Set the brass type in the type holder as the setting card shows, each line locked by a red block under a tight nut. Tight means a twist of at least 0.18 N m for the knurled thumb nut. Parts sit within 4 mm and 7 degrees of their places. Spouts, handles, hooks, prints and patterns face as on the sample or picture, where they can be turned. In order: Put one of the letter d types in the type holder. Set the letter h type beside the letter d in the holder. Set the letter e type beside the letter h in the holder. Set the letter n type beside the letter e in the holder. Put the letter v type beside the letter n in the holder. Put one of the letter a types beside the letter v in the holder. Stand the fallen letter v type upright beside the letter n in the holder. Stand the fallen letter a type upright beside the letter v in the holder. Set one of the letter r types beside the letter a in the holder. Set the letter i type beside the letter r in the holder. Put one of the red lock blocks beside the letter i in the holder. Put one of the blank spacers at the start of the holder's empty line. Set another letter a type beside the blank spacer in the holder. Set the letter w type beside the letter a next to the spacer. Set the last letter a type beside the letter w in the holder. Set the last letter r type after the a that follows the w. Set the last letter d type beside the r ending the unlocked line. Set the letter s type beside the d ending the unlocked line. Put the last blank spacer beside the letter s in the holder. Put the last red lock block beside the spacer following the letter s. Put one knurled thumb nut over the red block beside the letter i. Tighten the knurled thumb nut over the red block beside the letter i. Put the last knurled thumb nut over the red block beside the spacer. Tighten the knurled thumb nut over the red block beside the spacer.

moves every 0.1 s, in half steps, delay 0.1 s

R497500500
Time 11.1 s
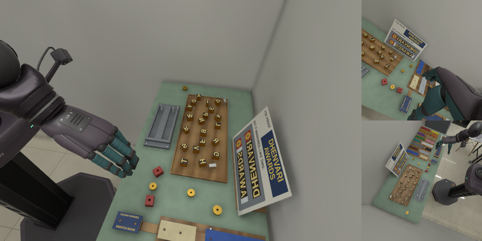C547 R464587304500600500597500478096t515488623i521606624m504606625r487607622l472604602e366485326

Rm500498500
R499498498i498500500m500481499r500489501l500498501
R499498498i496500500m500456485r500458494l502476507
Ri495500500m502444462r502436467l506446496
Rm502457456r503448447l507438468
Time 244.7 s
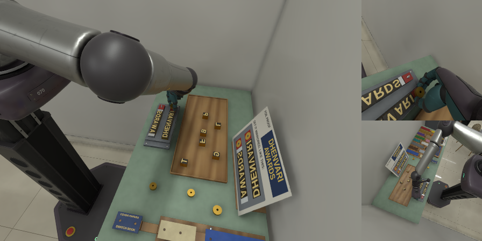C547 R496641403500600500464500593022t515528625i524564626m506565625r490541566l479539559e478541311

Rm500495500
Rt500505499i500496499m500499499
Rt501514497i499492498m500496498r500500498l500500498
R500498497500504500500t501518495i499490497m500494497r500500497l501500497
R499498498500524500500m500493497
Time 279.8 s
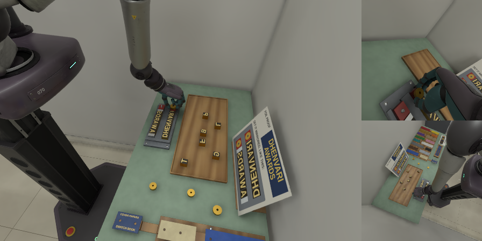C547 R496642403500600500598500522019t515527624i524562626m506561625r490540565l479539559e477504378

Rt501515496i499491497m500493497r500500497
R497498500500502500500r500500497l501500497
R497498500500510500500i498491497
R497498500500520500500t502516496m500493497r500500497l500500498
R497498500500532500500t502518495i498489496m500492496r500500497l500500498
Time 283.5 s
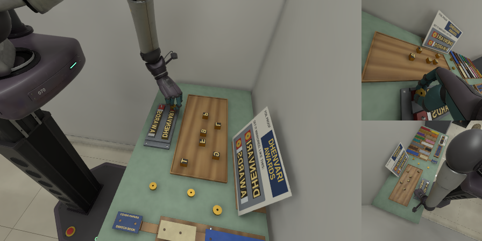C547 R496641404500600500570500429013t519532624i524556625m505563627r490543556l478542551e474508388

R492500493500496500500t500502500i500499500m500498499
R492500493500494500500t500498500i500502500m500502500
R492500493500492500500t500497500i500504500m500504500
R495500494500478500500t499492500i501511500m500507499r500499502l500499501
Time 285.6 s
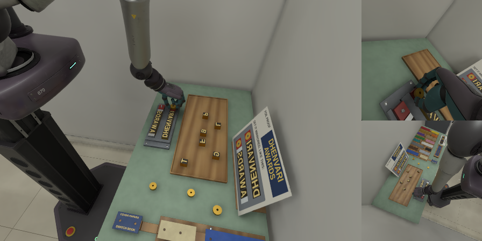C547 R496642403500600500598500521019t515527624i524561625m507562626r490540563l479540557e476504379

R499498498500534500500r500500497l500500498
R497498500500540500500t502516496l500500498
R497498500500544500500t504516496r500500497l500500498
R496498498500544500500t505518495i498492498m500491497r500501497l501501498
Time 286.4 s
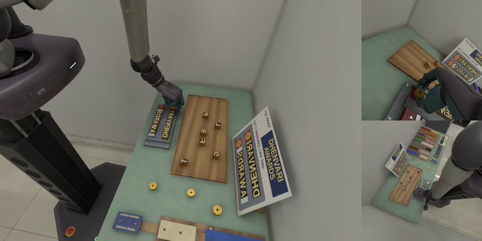C547 R496642403500600500597500477018t510528624i525559625m507562626r490541558l479541552e472504388

Rt511522493r500501499l500501499
hold
hold
R497498497500514500500t505521493i497492497m499486494r499501499
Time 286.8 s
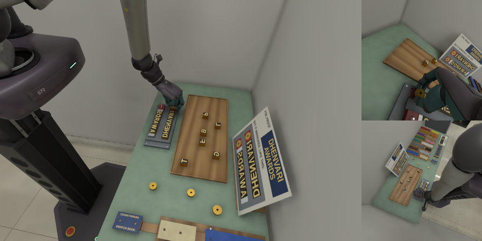C547 R496642403500600500596500473017t515529624i524559625m507562626r490542557l478542551e472504389

R497498497500526500500
R495498497500538500500
R496498495500540500500
R496498495498542501500
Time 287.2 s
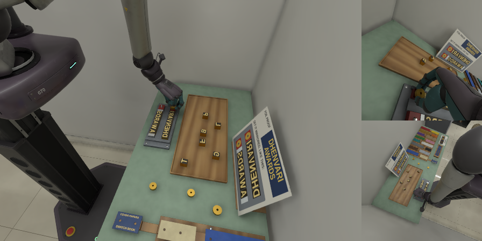C547 R496641404500600501590500457017t514529624i523558625m507563626r490542556l478542551e471505390

R495500494498542501500
R495500494498542501500i499494497m498484492
R495500494500540500500
R494500492500534500500t510521493i499495498m498483492
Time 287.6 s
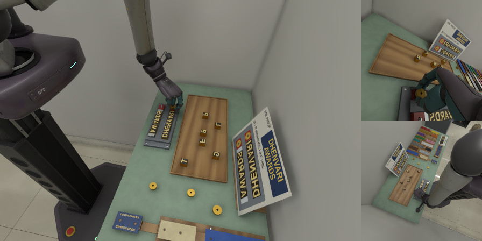C547 R496642404500600500579500438017t512529624i524558624m506564626r490542556l478542551e472506390

R493498495500526500500
R496498495500520500500
R496498495498516501500
R496498495498516501500
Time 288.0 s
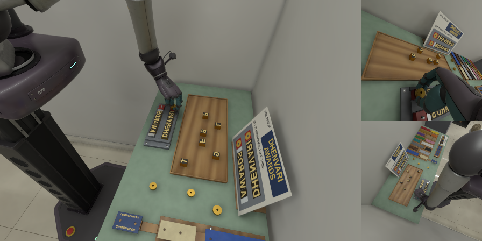C547 R496641404500600500571500429015t517531623i524558624m505564626r490542556l478542551e473507390

R493498495498514501500t503518494i498493497
R492498493500510500500t500516495m500483492
hold
Rt499516495i498495498
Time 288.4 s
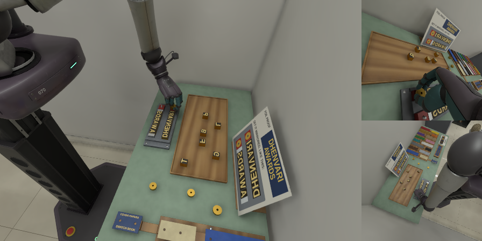C547 R496642404500600500567500425013t519532623i524557624m505564626r490542556l478542551e473508390

Rt499517494i498494498m501481492
hold
hold
R497498500500500500500t498517494m499482492
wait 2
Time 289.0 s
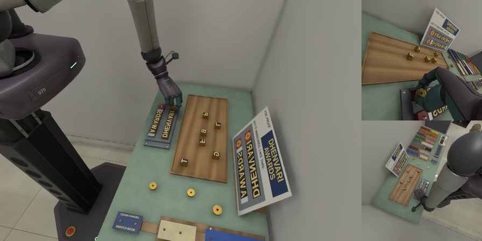C547 R496641404500600500566500425014t518532623i523557624m506564626r490542556l478542551e473508390

hold
R499498498t498517494i499495498
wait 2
Rt497517494i499496499m500481491
hold
R496498498t498509497i499498499m500490496
R493498495500498500500t500501500i500500499m499500500
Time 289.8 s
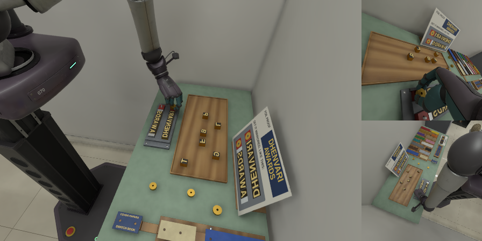C547 R497641404500600500566500425014t517531624i524557624m507564626r490542556l478542551e473508389

R491500495500496500500t500498500i500502500m499502500
R492500493500494500500t500496500i500504500m499504500
R492500493500484500500t499493500i500509500m500506499r500499502l500499501
R495498494500468500500t498494501i500511501r501497503l501498505
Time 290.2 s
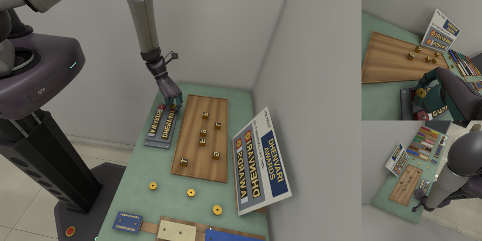C547 R496642404500600500569500428023t517527624i524562624m506568626r490542556l478542551e473508390

R496498495500444500500t498497501i499511501r500498506l500499503
R500498497500418500500i500505501m500502500r500499504l501498506
R499498498500398500500t499500500i500501500m500499500
R496498498500388500500i500498500r500500502
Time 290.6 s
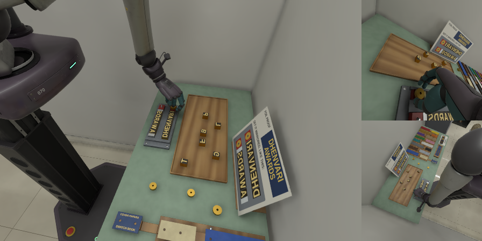C547 R496642403500600500592500460032t516524625i524571625m506571625r490540562l479539557e471505390

R493498498500392500500t499506500i500495500m500495500r500500504l500500502
R493498498500404500500t500505500m500495500r500500504
R494498499500428500500t499500500i500495500m500495500
Rt499499500i500495500m500495500
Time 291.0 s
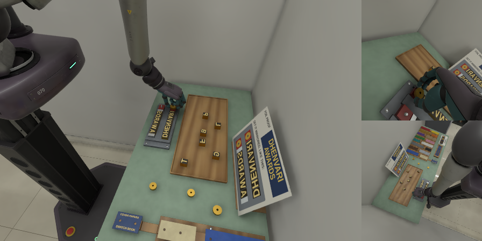C547 R495642403499600499599501514025t515526625i524566625m506566626r490540566l478539559e474503384

R499498498502482499500i500495500m500495500
Rt500499500i500495500m500494500
Ri500495500m500499500
Rt501507498i499497499m500497498
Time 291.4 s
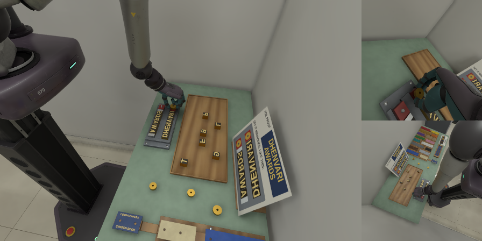C547 R496641403500600500597500522022t515525625i524562626m506562626r490540566l478539559e475503381

Rt501516496i499494497m500494496r500501498l501500498
R497500500501502502500t502524493i498490496m500490495r500500497
R497498500500506500500t502519494l501501497
R500498500500516500500t502514496i498492497m500492497r500500497
R500498500500526500500t502515496m499492497r500500497l501500498
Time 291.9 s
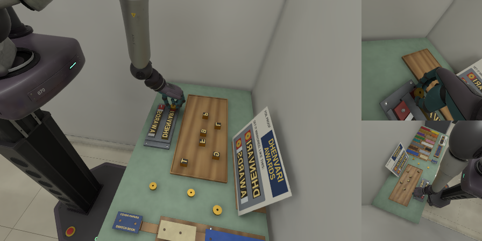C547 R496642403500600500598500520018t515529624i524562625m507562625r490540563l479540557e475503382

R499498498500536500500l500500498
R497498500500542500500t503516496r500500497l500500498e487502529
R499498498500544500500t505519494i499491497m500491496l500500498
R497498500500544500500t506521494i498490497m500490496r500501497l500501498
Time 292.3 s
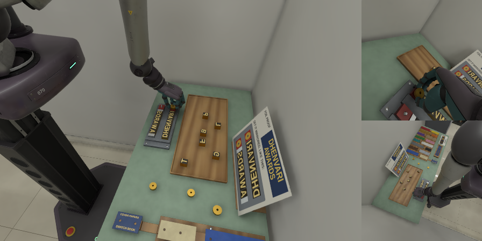C547 R496642403499600500600501501018t512528624i524561625m506562625r490540560l479540554e473503386

R497498500500544500500t507522493m500489495l500501498
R497498500499544498500t509522493r500501498l500501498
R497498500499532498500r500501498
hold
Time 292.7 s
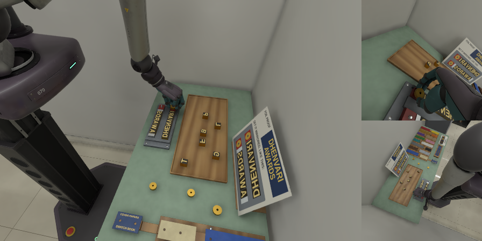C547 R496642403499600500598501480018t509529623i524560625m507562625r490541558l478541552e471504389

R497498497t513522493m498487495r500501499l500501499
hold
hold
Rt513522493r499501499
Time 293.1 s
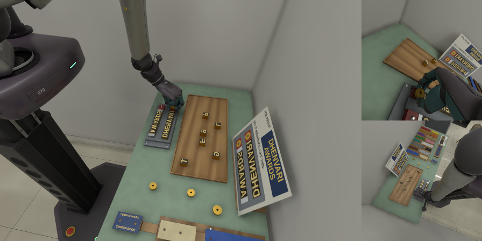C547 R496642403500600500596500473017t514529624i523560625m506563625r490542556l478542551e470504391

R497498497500504500500t506521493
R497498497500516500500
R497498497500528500500
R497498497500540500500t503521493m500487494
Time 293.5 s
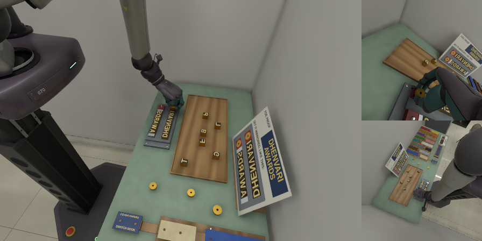C547 R496642404500600500595500469017t517529624i523559624m505563625r490543556l478542551e470504391

R496498495500544500500
R496498495500546500500
R498498494500546500500i499494498m499485493
R495498494500546500500
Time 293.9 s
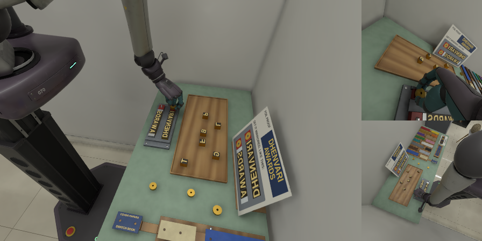C547 R496641404500600500585500448017t513530624i523558624m506565626r490543556l478542551e470505392

R495500494500544500500t509521493m499483493
R495498494500534500500
hold
hold
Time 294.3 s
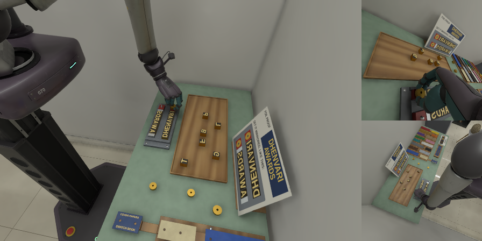C547 R496641404501600500572500431015t517531623i524558624m505564626r490543556l478542551e471507391

Rt501518494i498493498m500482492
hold
Rt499517494i498494498
R496498498500500500500
hold
R496498498t498518494
hold
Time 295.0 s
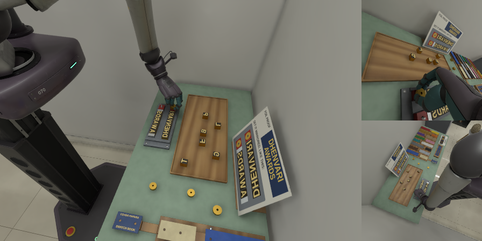C547 R496641404501600500571500430013t518532623i523557624m506564626r490543556l478542551e471507391

R499498498
hold
Rt498518494i499496498
R496498498
R499498498
Rt497518494i499496499
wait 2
R493498495500498500500t497515495i500498499m500485494
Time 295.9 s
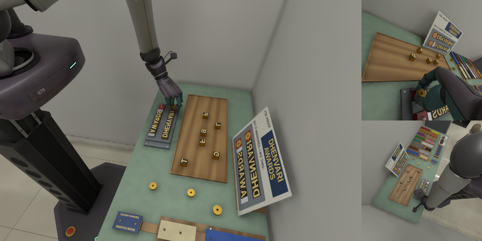C547 R497641404500600500571500429013t517532624i523556624m506564626r490543556l478542551e472507391

R492500493500496500500t499506498i500499499m500494498
R491500492498494501500t500499500i500501500m500501500
R492500493498492501500t500497500i500503500m500503500
R492500493498478501500t499495500i500505500m500505500
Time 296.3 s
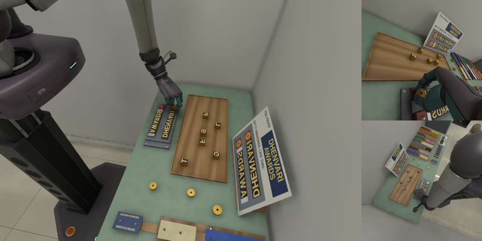C547 R496641404500600500573500431017t518530624i524559624m506566626r490543556l478542551e471507391

R495500494500462500500t498493500i500510500m500506499r500499502l500499501
R496498495500434500500t497493500i500511500m500503499r500498506l501498505
R500498497502412499500t498497501i499510501r500499505l500498504
R499498498500396500500i499503501r500499507l501498506
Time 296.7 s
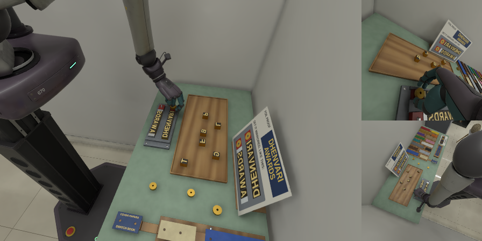C547 R496642403500600500590500456033t516523624i524570625m506571625r490541560l478540554e470505392

R496498498500394500500t499505500i500497500m501495500r500499506l501499505
R493498498501404502500t499506500i500495500
R493498498501420502500t499501500i500495500
R496498498502448499500t499500500i500496500m500495500
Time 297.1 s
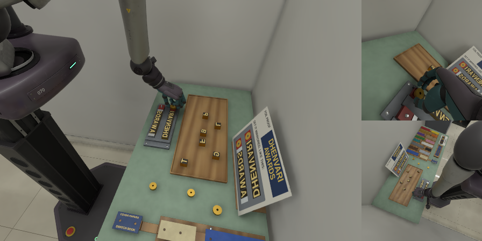C547 R496641403499600500599501510026t516526625i524567625m507566625r490540566l479539559e473503385

R497498497502472499500i500496500m500495500
R497500500i500495500m500495500
Rm500499500
Ri500495500
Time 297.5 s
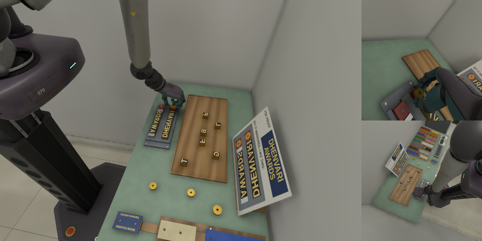C547 R496642403500600500597500522022t515525625i524563626m507563626r490540566l479539559e474503382

Rt500506499i500498499m500497499
R497498500500502500500t501515496i499495498m499493497r500501498l500500498
Rt502522493i498491496m499489495r500500497
R499498498500510500500t502519494i498491497m499490496l501500497
R499498498500522500500t502514496i499493498m500492497r500500497
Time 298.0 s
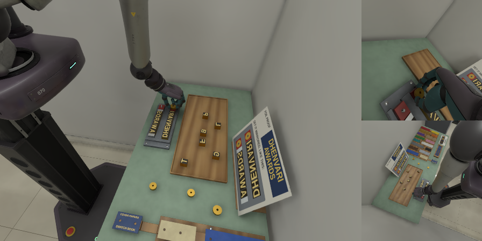C547 R496642403500600500598500521018t514528624i524562625m506562625r490540564l479539557e474503383

R499498498500532500500m500492497r500500497l501501497
R499498498500540500500t503517495i498492497m500491496
R499498498500544500500t504519494i498491497m500489496r500500497l500500498
R497498500500546500500t505521493i498490496m499488495l500500498e484502531
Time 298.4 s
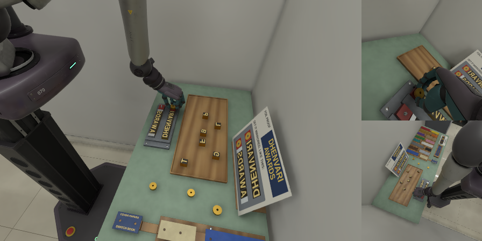C547 R496642403499600500600501501018t512528624i524561625m506562625r490540561l479540554e472503388

R499498498500546500500t507521493i498491497r500501497l500500498
R499498498500544500500l500501498
R499498498500538500500t510521494r500501498
hold
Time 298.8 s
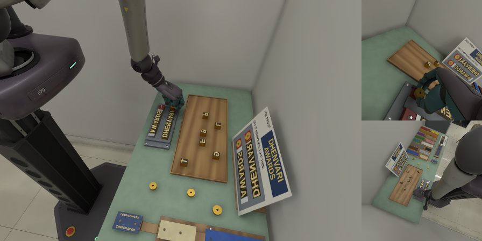C547 R496642403500600500597501477018t509528623i523560624m506562625r490541558l478541552e470503391

R497498500
Rt512522493r500501499l500501499
hold
hold
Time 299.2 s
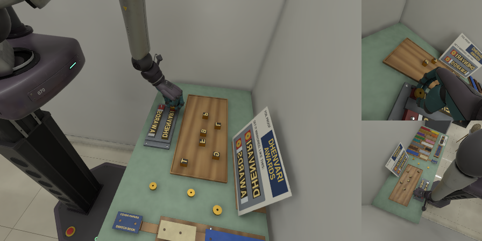C547 R496642403500600500596501472018t509528624i523560624m506562625r490542557l478541551e470503392

R496498498500514500500t513523493r500501499
R496498498500526500500
R496498498500534500500t505521493m500487494r499501499
R497498497500536500500
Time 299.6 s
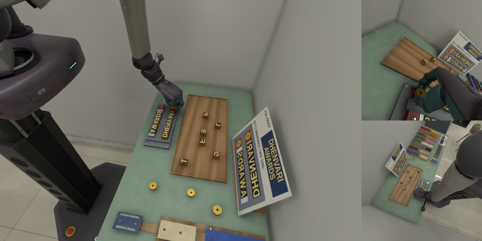C547 R496642404500600501593501463017t516530624i523560624m506563626r490542556l478542551e469504393

R496498495500538500500
R496498495500538500500
R496498495498528501500i499494498m499484493
hold
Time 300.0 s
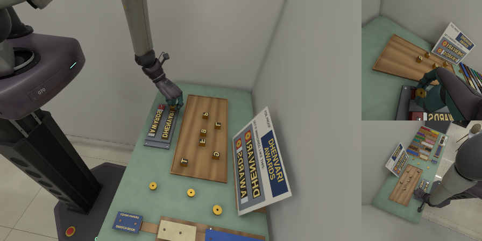C547 R496642404500600501584500446017t513530624i523559624m507565626r489543556l478542551e469505393

hold
hold
hold
R496496495500498500500t506515496i499495499m499487495
R496496495500494500500t502505499i500498500m500495499
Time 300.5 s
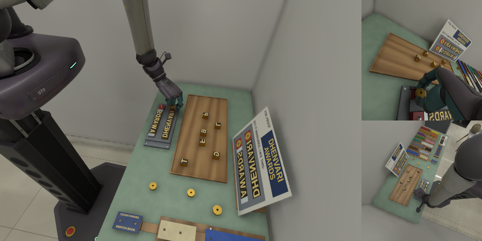C547 R496642404499600500583501444017t513530624i524559624m507565626r489543556l478542551e469505393

Rt500499500i500501500m500501500
R496494495
R496484495t500498499i499502499m500502499
R498472494t500496500i499503500m500504500
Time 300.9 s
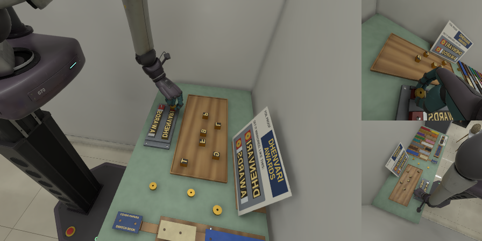C547 R496641403499600500584501446021t513528624i524562625m507567626r489543556l478542551e469504393

R503460485499498498500t501492500i500510500m500508499r500498503l500499501
R508458468t501494501i500511501m500506500r500498506l501498505
R519468438500494500500i500508500r500499505l500499504
R529482409502492499500t501499500r500500503l501498504
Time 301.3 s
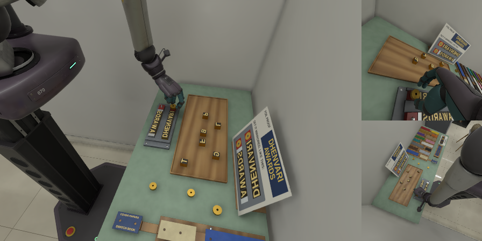C547 R496635400500600500585500447036t514521624i524572625m507573626r490541560l478540554e468498389

R538494385502490499500t501500500r500500502l501499504
R539500373500488500500l501499504
R541502369500488500500m500499499r500500502
R539504368500486500500r500500502
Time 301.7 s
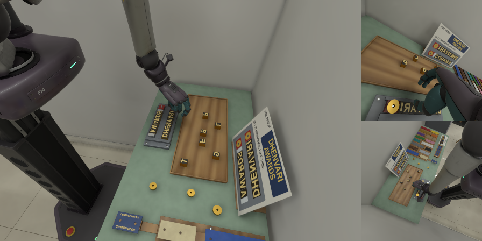C547 R503634383500600500588500452038t515521624i524573625m507574626r490541563l479539558e473496379

R539506368500486500500r500500502
R541508366500486500500r500500502
R539508368500486500500
R541508366500486500500
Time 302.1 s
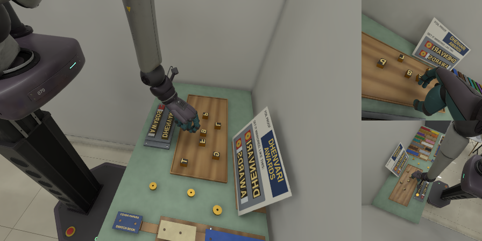C547 R510636361499600500591501459037t515521624i524573625m507572625r490541565l479539559e478497362

R541508366500484500500
R541508366502484499500
R541508366502484499500
R541508366500486497500i500501500
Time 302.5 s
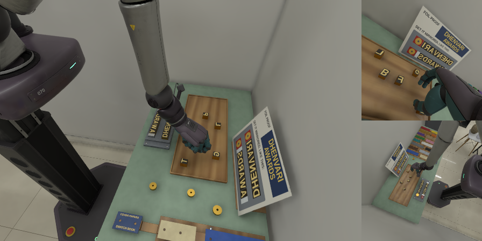C547 R517637340499600500594501467037t515521624i524573625m507572625r490541565l479539559e479499341

R541508366499486498500t500504500i500499500m500498500
R541510366499486498500t500502500m500499500
R541510369500486500500t500504500
R539512370500488500500t500505499i500498500m500498500r500500499l500500499
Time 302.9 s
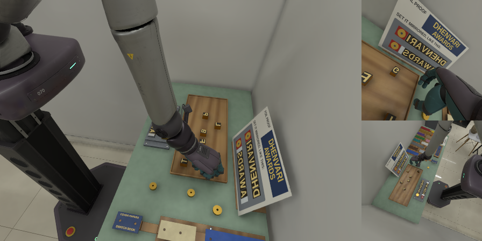C547 R524639318500600500597500475034t515523624i524572625m507571625r490541565l479539559e476502320

R535514384500490500500t500503499i500499500m500499500
R529518402t500498500i500500501m500501500r500499500l501500500
R520520432500496497500t500495501i500502501r500500501l500500501
R511522460t500495501m500502500
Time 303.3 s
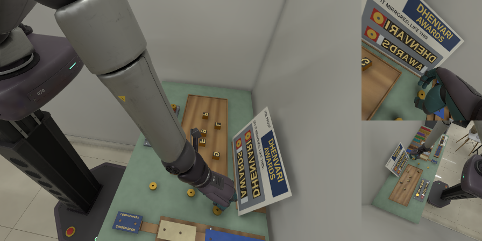C547 R530642300499600500598501480031t515525624i524572625m507571625r490540565l479539559e470509304

R503518482500498500500i500501500r500500501
R501510494500498500500
hold
hold
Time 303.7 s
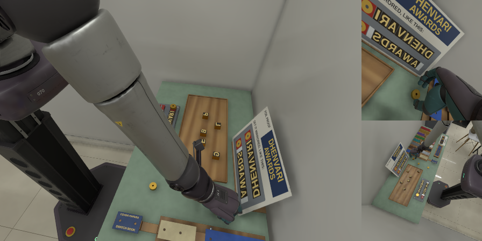C547 R531645296499600500598501482036t515521624i524573626m507572625r490540566l478539560e469512301

hold
R498498501
hold
hold
R500498503
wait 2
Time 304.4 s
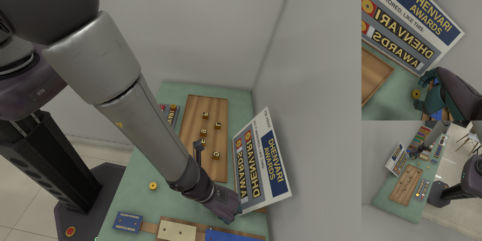C547 R532645296500600500598500482036t515521624i524573626m507572625r490540566l478539560e469512301

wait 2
R497506500
R497516500
R497524500
R499526498t500505500i500494500m500496501
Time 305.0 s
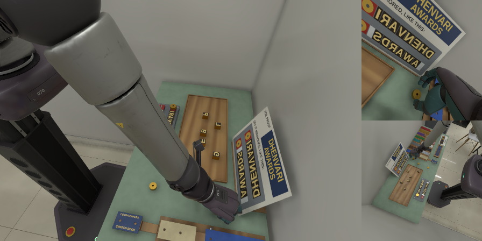C547 R531646296499600500598501482036t515521624i524573626m507572625r490540566l478539560e470514301

R499522498
R499516498t500505500i500494500m500495500
Rt500505500i500494500m500494500
Ri500494500m500494500
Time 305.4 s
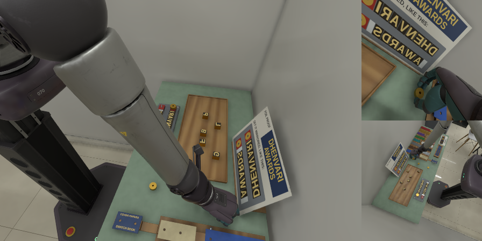C547 R531650296499600500598501482026t515526624i524567626m507568626r490540566l478539560e470517301

Rt500504500i500494500m500495500
Rt500501499i500498499m500499499
Rt501506499i499497499m500498499r500500499l501500499
R498496501t501510497i499496498m499496498r500500497l501500497
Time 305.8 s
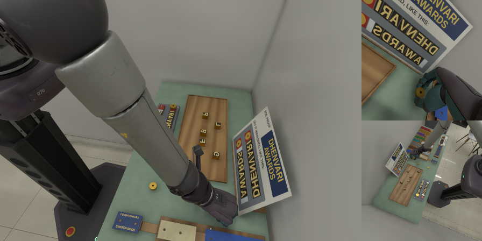C547 R532650296500600500598500482022t515527625i524563626m507564626r490540566l478539560e470517301

R498486501
R498472501t501508498r500500497
R495454504t500506499m500497499r500500497l501501497
R490440513
